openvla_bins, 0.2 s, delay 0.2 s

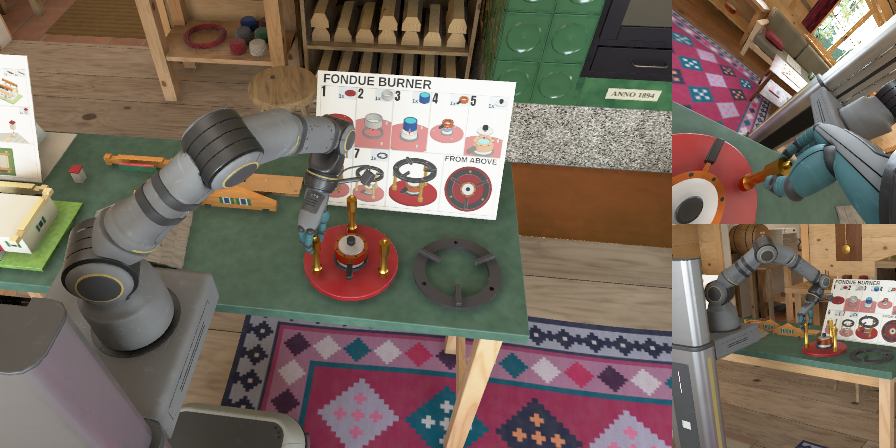R -41 37 1087, 3 67 74, -51 65 -57, 11, tips 13 23 104, 13 56 106, 5 37 54. Base. Camera 936, -3 -67 -74

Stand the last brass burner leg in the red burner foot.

128 128 128 124 71 66 38 128 128 128 128 128 128 128 128 129 128 128 128
